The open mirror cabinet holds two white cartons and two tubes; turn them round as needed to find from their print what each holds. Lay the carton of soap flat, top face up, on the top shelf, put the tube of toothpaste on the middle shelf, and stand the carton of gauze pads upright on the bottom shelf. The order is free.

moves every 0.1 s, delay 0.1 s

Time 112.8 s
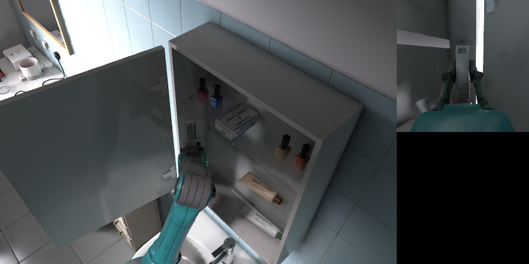C548 R493687408498543590400501497025

R481519468503514501500
R489526478501516501500
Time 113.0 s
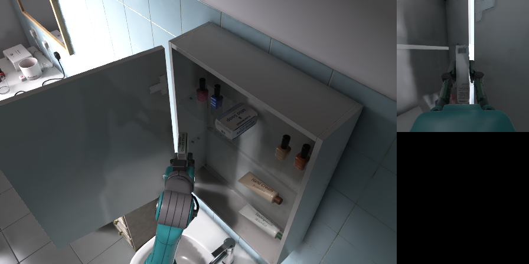C548 R488691401506539592400500507025

R497529487500517501500
R502531492499518501500
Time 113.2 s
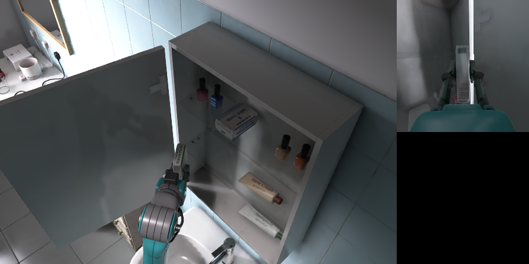C548 R486697397518539590402500520025

R503532493498518501500
R502532494498518501500
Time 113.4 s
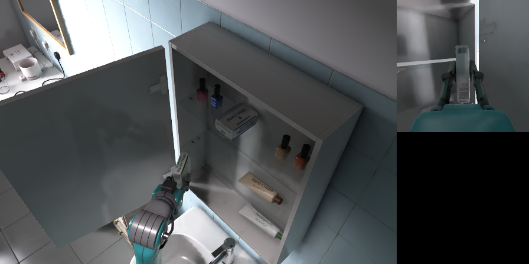C548 R487704395531540587406499534025

R502532493498518501500
R503532493498518501500
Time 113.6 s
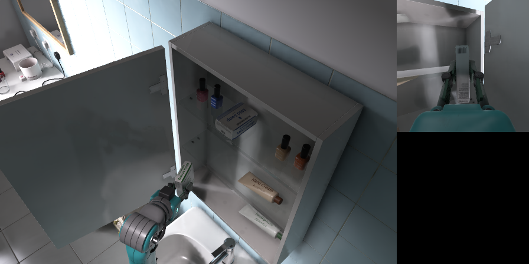C548 R488712394542541581411499546025

R503531493498518500500
R502530493498517500500
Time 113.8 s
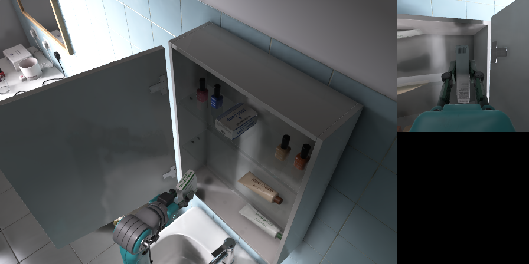C548 R489719392552542574419499558025

R502529493498516501500
R502522495499513501500
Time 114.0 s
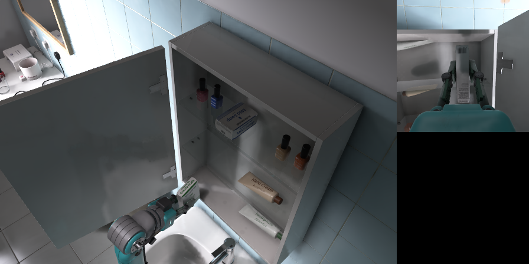C548 R489726391561543566427500568025

R500513497499508500500
R499505498
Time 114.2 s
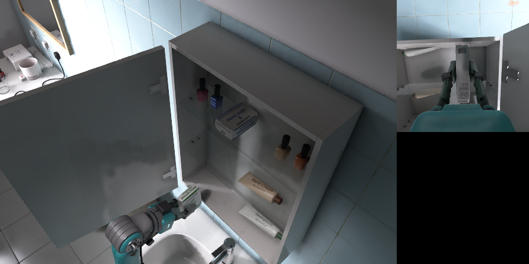C548 R490731390566544560433500574025

R499500499500501500500
hold
